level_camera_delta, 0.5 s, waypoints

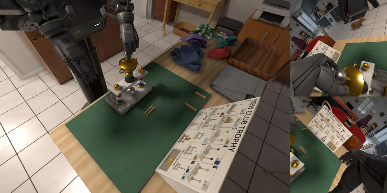R -197 303 342, -7 100 4, 77 7 -63, 81, tips 13 -13 102, 18 92 103, 3 92 104, -11 92 101, -23 89 85. L -65 343 492, -1 100 3, -27 -3 96, 26, tips 13 -12 105, 13 -66 105, 6 -36 62, -8 -34 55, -18 -33 49. Base. Camera 657, 2 79 61, 100 -3 0

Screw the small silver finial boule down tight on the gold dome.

R500500499t500499499i500500500m500500500r500500500l500500499 L501498497498391498501t500500500i500499500r500500500l500500500 B500500500
